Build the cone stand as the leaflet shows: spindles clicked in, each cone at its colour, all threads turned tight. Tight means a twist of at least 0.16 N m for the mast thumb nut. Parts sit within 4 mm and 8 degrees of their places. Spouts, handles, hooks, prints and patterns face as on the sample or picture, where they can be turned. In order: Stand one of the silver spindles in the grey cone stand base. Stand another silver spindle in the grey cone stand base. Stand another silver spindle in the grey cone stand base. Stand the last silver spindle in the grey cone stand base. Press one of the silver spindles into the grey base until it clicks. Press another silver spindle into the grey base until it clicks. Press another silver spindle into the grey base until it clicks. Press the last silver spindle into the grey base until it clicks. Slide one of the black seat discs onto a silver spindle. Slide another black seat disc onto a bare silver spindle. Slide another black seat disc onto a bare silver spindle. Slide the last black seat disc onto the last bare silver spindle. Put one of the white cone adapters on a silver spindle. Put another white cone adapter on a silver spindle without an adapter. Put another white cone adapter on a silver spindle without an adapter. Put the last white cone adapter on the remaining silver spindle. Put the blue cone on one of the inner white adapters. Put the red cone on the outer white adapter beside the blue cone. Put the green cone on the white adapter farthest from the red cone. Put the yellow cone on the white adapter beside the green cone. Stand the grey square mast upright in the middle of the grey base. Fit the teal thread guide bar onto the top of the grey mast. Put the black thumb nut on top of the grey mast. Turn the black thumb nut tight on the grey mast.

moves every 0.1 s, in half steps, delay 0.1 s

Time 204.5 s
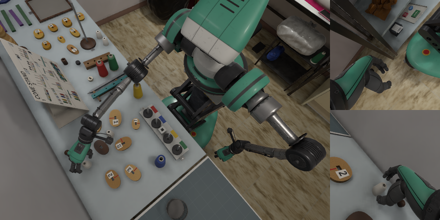C566 R420724279489597477455474415055t515512624i523582625m506581625r490540566l478539559e475691386 L611790308531594514586466538030t515476624i524431625m507431626r490460566l478461559e637659282

R500518502t499500500i500499500m501500500r500500501l501500501
Rt500505500i500497500m500497500r500500499l501500500
Rt500499500i501500500m501500500r500500501l500500501
Rt500499500
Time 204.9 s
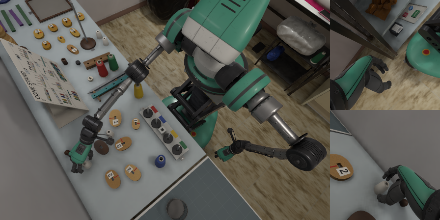C566 R420726279488596477455474415049t515515624i524579625m507580625r490540566l479539560e475691386 L611790308531594514586466538030t515476624i524431625m507431626r490460566l478461559e637659282

Ri500501500m500501500
R500498502
R500478502
R498466502
R496462501
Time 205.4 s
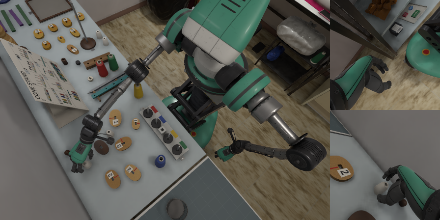C566 R421723279489597477455474414051t515514624i524580625m506580625r490540566l479539560e475691386 L611790308531594514586466538030t515476624i524431625m507431626r490460566l478461559e637659282

R498470500
R502480500
R502492500
hold
